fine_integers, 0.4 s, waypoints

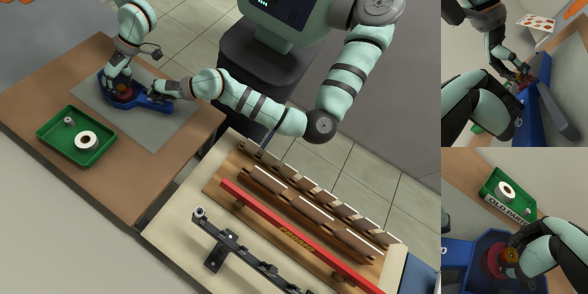R 507 -245 899, 0 1 -100, 97 -25 0, 21, tips 12 22 104, 20 56 105, 5 57 105. L 471 -148 890, 23 -37 -90, -48 76 -43, 0, tips 18 -37 68, 14 -43 105, 5 -37 63. Base. Camera 764 196 1483, -43 -15 -89, -57 81 14
50678,-24455,89885,-24757,-19186,-118,2145,1165,2232,10432,2013,5591,10527,530,5683,10516,47062,-14811,89001,-8144,28348,-6497,0,1783,-3662,6777,1399,-4285,10530,492,-3660,6254,0,0,0

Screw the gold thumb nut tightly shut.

50726,-24720,89737,-15560,-27194,3,3364,1188,1720,10432,2022,6222,10529,520,6340,10523,47205,-14857,87879,-8194,28394,-6234,0,1779,-3674,6781,1397,-4201,10435,493,-3631,6250,1,7,4
